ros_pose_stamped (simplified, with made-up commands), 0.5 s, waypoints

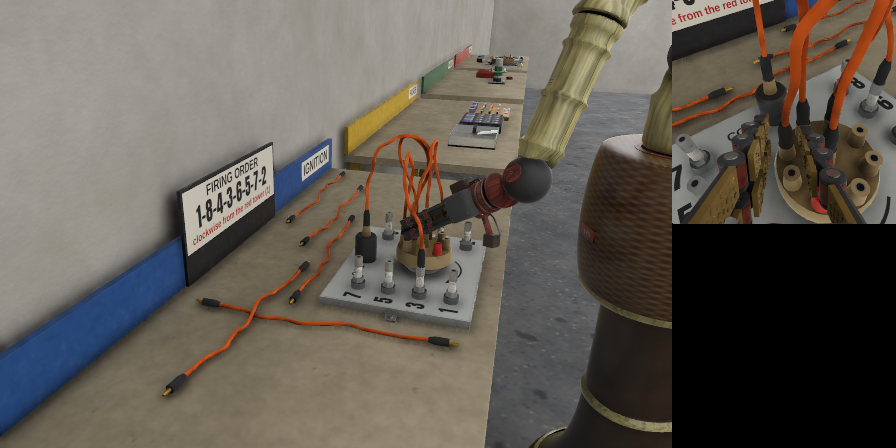R 590 44 133, 55 -62 -56, -76 -65 -4, 27. Base. Camera 787 1129 572, -2 -93 -37, -100 2 1
pose: {position: {x: 0.5904, y: 0.0440, z: 0.1332}, orientation: {x: 0.799, y: -0.376, z: 0.432, w: 0.181}}
gripper: {position: 0.0267}
base: {forward: 0.0000, left: 0.0000, turn_left: 0.000}

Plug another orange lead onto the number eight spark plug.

pose: {position: {x: 0.5297, y: 0.1487, z: 0.1543}, orientation: {x: 0.834, y: -0.421, z: 0.322, w: 0.154}}
base: {forward: 0.0002, left: 0.0000, turn_left: 0.000}
